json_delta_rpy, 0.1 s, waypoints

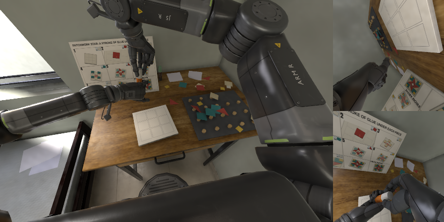R 480 26 1214, -28 16 -95, 83 -46 -32, 15, tips 14 30 124, 23 60 125, 6 60 125, -10 43 56, -22 42 51. L 515 41 1112, 93 -20 -31, 27 94 20, 0, tips 54 -100 78, 23 -47 56, 5 -43 63, -12 -42 65, -29 -52 77. Base. Head -10 52. Camera 67 -12 1473, 60 -11 -79, -17 -98 0

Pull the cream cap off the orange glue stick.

{"right": {"position": {"x": -0.1, "y": 0.9, "z": -0.2}, "rotation": {"roll": 0.0, "pitch": 0.1, "yaw": -0.1}, "grip": 0.01, "thumb": {"thumb_x": 6.0, "thumb_y": 19.0, "thumb_z": -6.0}, "index": {"index_x": -1.6, "index_y": -8.1, "index_z": -3.1}, "middle": {"middle_x": -0.5, "middle_y": -9.2, "middle_z": -4.0}, "ring": {"ring_x": -0.5, "ring_y": -0.5, "ring_z": 0.6}, "little": {"little_x": 1.0, "little_y": -1.3, "little_z": 1.0}}, "left": {"position": {"x": 0.6, "y": -1.7, "z": -0.3}, "rotation": {"roll": 1.0, "pitch": 0.4, "yaw": 0.0}, "thumb": {"thumb_x": 0.0, "thumb_y": 0.1, "thumb_z": 0.1}, "index": {"index_x": 0.2, "index_y": -2.4, "index_z": -0.3}, "middle": {"middle_x": 0.0, "middle_y": -0.9, "middle_z": -4.2}, "ring": {"ring_x": 0.0, "ring_y": -0.4, "ring_z": -2.6}, "little": {"little_x": 0.0, "little_y": 1.0, "little_z": -1.0}}, "base": {"forward": 0.7, "left": 0.0, "turn_left": 0.0}, "head": {"pan": 0.1, "tilt": -0.1}}
